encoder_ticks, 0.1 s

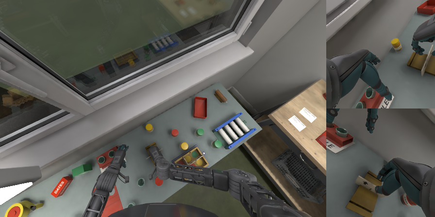R joints 9 20 -86 94 -24 -56 67, 220 64 884, 0 0 -100, 86 52 0, 22, tips 15 28 124, 24 65 125, 6 66 125, -10 40 66. L joints -57 12 -4 125 -9 -32 20, 202 241 953, 0 0 -100, -100 0 0, 96, tips 15 12 123, 21 -106 124, 4 -106 125, -13 -107 122. Torso joints 635. Base. Head 0 69. Camera 216 0 1774, 36 0 -93, 0 -100 0
2155,2278,1070,3123,1779,1413,2812,22,15,28,124,24,65,125,6,66,125,-10,40,66,1397,2186,2003,3475,1942,1688,2272,96,15,12,123,21,-106,124,4,-106,125,-13,-107,122,635,0,0,2048,2047,2831

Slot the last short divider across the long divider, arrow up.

2153,2278,1071,3118,1777,1417,2816,21,15,30,124,24,63,125,6,64,125,-10,40,66,1397,2186,2003,3475,1943,1688,2272,96,15,12,123,21,-106,124,4,-106,125,-13,-107,122,635,0,0,2048,2048,2831
